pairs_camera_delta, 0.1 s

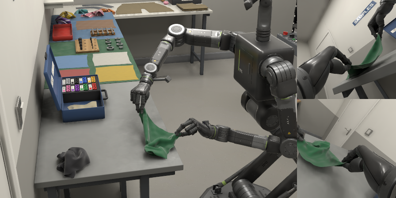R -37 54 1836, -15 99 -4, -29 -8 -95, 0, tips 16 43 124, 24 52 126, 5 44 124, -10 43 56, -22 42 51. L 132 153 1749, -89 43 -18, 29 81 52, 0, tips 15 -39 125, 24 -47 125, 8 -49 127, -10 -43 56, -22 -42 51. Base. Camera 1808, -1 -90 -44

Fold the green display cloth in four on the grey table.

R: position x=-10 y=-20 z=-13 rotation rx=+1.0 ry=+0.4 rz=+0.2 thumb thumb_x=+1 thumb_y=+20 thumb_z=-9 index index_x=-4 index_y=-14 index_z=-6 middle middle_x=+0 middle_y=-6 middle_z=-4 ring ring_x=+0 ring_y=+0 ring_z=+0 little little_x=+0 little_y=+0 little_z=+0 | L: position x=-4 y=-19 z=-10 rotation rx=+2.3 ry=+1.7 rz=-5.8 grip=+1 thumb thumb_x=+2 thumb_y=-21 thumb_z=-8 index index_x=-4 index_y=+8 index_z=-4 middle middle_x=-3 middle_y=+12 middle_z=-7 ring ring_x=+0 ring_y=+1 ring_z=+0 little little_x=+0 little_y=+0 little_z=+0 | base forward=+0 left=+0 turn_left=+0.0
